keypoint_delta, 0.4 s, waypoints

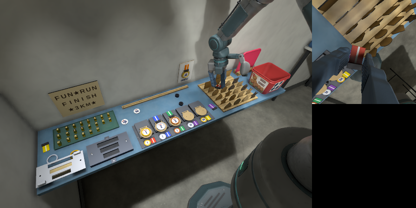R 360 594 696, 27 95 -12, 82 -30 -50, 29. Base. Camera 733, 0 73 68, 100 0 0

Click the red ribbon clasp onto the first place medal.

R365496394501499505503504543 B500500500
